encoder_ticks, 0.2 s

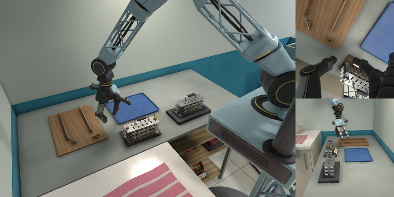R joints -42 45 -5 99 5 36 104, 598 434 950, 1 0 -100, 37 -93 1, 47, tips 0 -36 176, 30 125 156, 0 34 178, -30 125 157. Torso joints 609. Base. Camera -162 745 1590, 67 -49 -56, -58 -82 1
1566,2557,1996,3176,2102,2456,3228,47,0,-36,176,30,125,156,0,34,178,-30,125,157,609,0,0,2048

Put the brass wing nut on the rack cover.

1530,2605,1980,3099,2120,2487,3312,48,0,-36,176,30,126,156,0,34,178,-30,125,157,609,0,0,2048
